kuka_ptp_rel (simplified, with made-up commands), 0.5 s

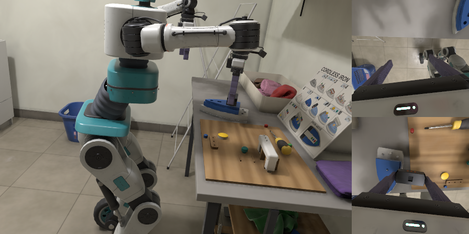R joints 99 20 -96 94 -81 87 -85, 448 -49 115, -2 0 -100, -37 -93 0, 101. L joints 109 85 -82 128 -71 110 -133, 299 356 212, 0 0 -100, 0 -100 0, 128. Torso joints 301. Base. Camera 30 -1151 451, 16 92 -36, 99 -13 10

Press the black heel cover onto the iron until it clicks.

R: PTP_REL {A1 -3.01, A2 -16.68, A3 -0.10, A4 -30.29, A5 -0.48, A6 0.92, A7 -12.90}
R: GRIP(90.9)
L: PTP_REL {A1 0.05, A2 -0.12, A3 0.04, A4 0.03, A5 0.07, A6 0.05, A7 0.17}
